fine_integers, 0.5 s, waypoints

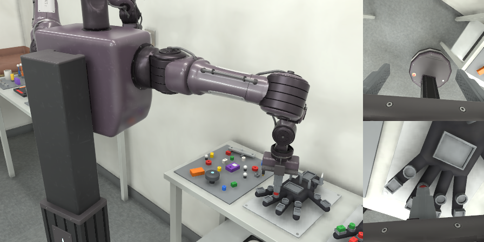R 315 -485 76, 1 -1 -100, 21 -98 1, 0. L 450 202 361, 0 -1 -100, 15 -99 1, 110. Base. Camera -678 -684 747, 79 45 -41, 50 -87 1
31476,-48458,7568,31113,3301,149,0,45044,20248,36052,31265,2360,51,11000,0,0,0

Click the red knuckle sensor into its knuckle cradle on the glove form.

31537,-48559,7340,31222,3328,40,0,45508,19737,35989,31302,2362,3,11000,12,3,3
